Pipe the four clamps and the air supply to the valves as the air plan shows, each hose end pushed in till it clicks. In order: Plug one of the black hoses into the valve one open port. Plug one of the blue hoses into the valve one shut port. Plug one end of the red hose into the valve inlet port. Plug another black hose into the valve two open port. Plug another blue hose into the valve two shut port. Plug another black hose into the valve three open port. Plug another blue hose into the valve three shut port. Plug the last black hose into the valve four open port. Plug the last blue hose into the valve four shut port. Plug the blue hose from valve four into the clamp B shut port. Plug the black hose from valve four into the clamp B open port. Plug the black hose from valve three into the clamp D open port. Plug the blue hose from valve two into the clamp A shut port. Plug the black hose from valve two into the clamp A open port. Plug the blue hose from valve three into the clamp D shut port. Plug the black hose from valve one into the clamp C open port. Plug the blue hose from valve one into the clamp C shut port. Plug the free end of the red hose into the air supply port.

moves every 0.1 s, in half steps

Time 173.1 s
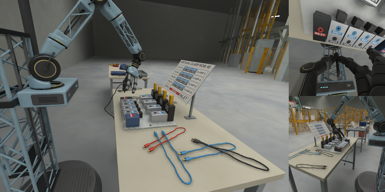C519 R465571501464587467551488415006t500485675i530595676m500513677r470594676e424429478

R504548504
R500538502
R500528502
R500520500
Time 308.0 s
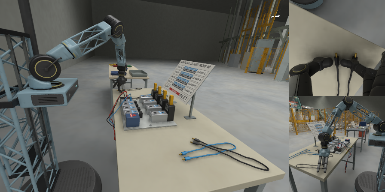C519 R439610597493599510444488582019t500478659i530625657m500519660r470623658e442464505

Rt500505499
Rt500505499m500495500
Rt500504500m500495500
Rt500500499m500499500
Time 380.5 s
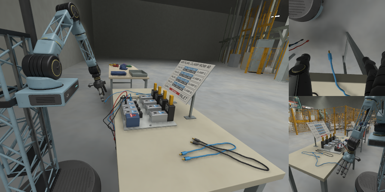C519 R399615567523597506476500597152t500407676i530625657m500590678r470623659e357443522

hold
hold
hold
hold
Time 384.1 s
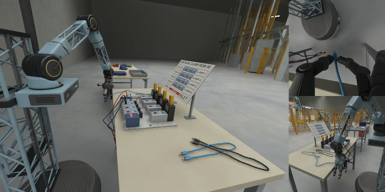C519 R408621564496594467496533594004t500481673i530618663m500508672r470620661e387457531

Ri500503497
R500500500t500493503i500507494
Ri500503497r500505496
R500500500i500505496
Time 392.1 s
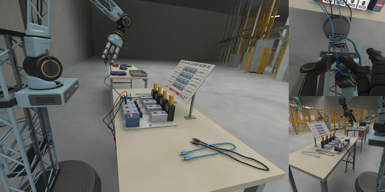C519 R436520481461589477534491406006t500485674i530594676m500514677r470599675e374405443

R534604464e532512566
R537610484
R546604503
R557594510
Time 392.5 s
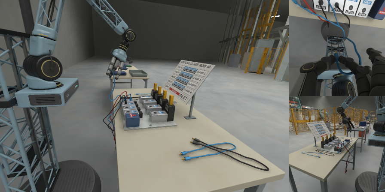C519 R445542478461589477534490406006t500485674i530594676m500514677r470599675e384409460

R569580518
R580570521
R594562524
R606558525
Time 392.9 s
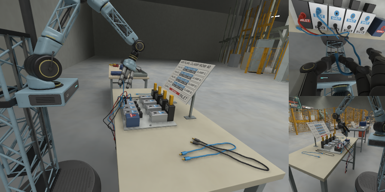C519 R463557482461589476534490407006t500485674i530594676m500514677r470599675e401419479

R602556526
R586554523
R561554516
R541554511
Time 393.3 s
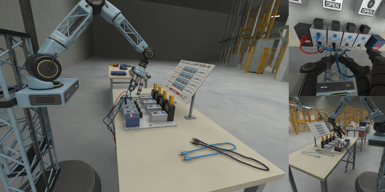C519 R479569487461589476534490407006t500485674i530594676m500514677r470599675e417432490

R524554506
R510552503
R502544502
R498536500
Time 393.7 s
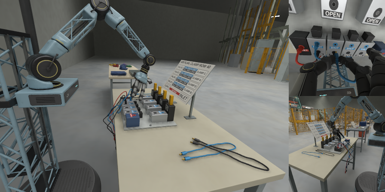C519 R481579487462589476534490407006t500485674i530594676m500514677r470599675e423439494

R500526500
R500518500
R500510500
hold
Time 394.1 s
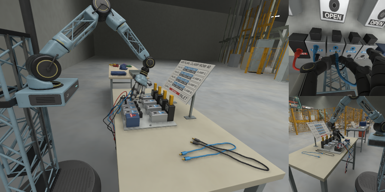C519 R481582487462589476534490407006t500485674i530594676m500514677r470599675e424441496

hold
hold
hold
hold
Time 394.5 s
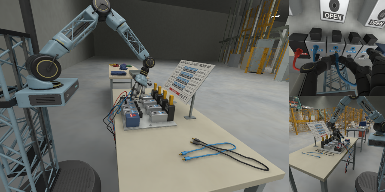C519 R481582487462590476534490407006t500485674i530594676m500514677r470599675e424441496

hold
hold
hold
hold
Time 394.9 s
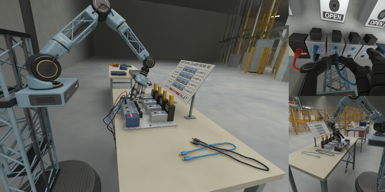C519 R481582487462590476534490407006t500485674i530594676m500514677r470599675e424441496

hold
hold
hold
hold
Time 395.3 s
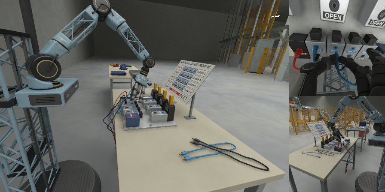C519 R481582487462590476534490407006t500485674i530594676m500514677r470599675e424441496

hold
hold
hold
hold
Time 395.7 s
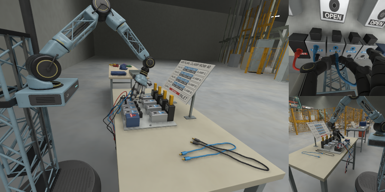C519 R481582487462590476534490407006t500485674i530594676m500514677r470599675e424441496

hold
hold
R502506500
R504514500e507512512
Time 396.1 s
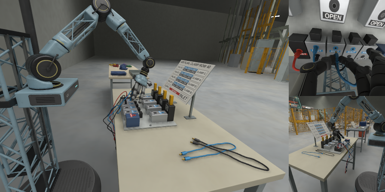C519 R482583487462590476534490407006t500485674i530594676m500514677r470599675e425441496

R506518502
R504516502
R500512498
R496508496
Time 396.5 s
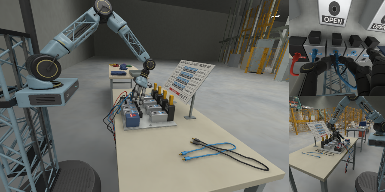C519 R482587487462589476534490407006t500485674i530594676m500514677r470599675e426444498

R494506496
R494504498
R496504498
R496504498
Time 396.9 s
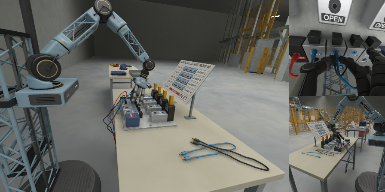C519 R481587487462590476534490407006t500485674i530594676m500514677r470599675e426443498

R498506498
R500508498
R500510498
R502512500
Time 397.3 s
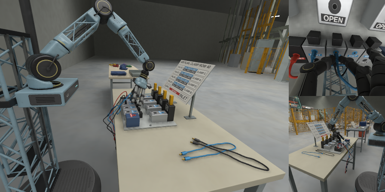C519 R481588487462590477534490407006t500485674i530594676m500514677r470599675e426444498

hold
hold
R498506498
hold
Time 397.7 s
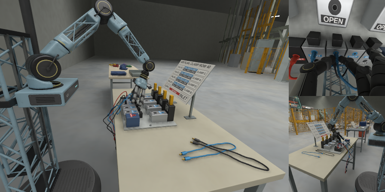C519 R482589487462590477534490407006t500485674i530594676m500514677r470599675e427445498

hold
R498512498
R498518498
R498520498
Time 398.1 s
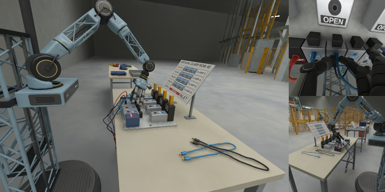C519 R482590487462590477534490407005t500485674i530594676m500514677r470599675e427445498

R498522498
R498522498
R498520498
R498520498
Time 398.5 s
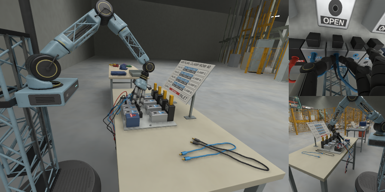C519 R482591487462590477534490407005t500486674i530594676m500514677r470599675e428446499

hold
hold
R498510496
R498502496
R498498498
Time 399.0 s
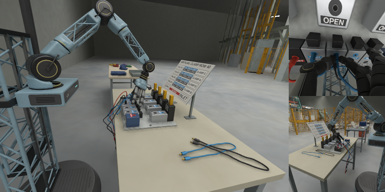C519 R481590487462590476534490407006t500485674i530594676m500514677r470599675e427445499

R498496498
hold
hold
R500500500
hold
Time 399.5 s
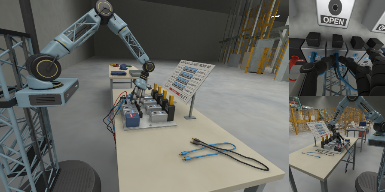C519 R481590487462590476534490407006t500485674i530594676m500514677r470599675e427445499

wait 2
R500498498t500518492m500470485
R500496498502500502500t500503499m500494498
R500496498502502502500t500499500m500500501
R500496498m500500499
